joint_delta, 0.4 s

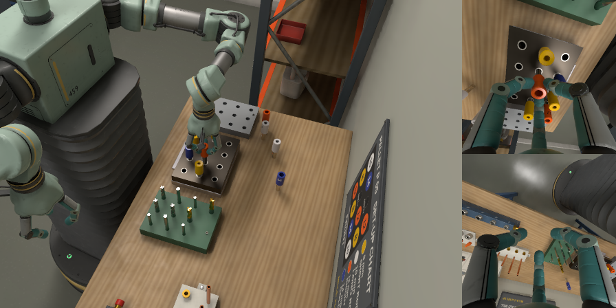R joints 101 80 -75 139 -118 133 103, 280 -353 280, 0 0 -100, 0 100 0, 45, tips 0 -31 146, 26 15 146, -26 15 146. L joints 80 28 -87 116 -136 113 -78, 418 85 121, 0 0 -100, -61 -79 0, 19, tips 0 17 146, 15 -9 146, -16 -9 146. Torso joints 406. Base. Camera 759 -586 1041, -22 58 -78, 91 41 5

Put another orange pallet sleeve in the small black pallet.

R500500500500500500500501t500500500i500500500m500500500 L487500493497490489504485t500491496i488508493m513507493 B500500500
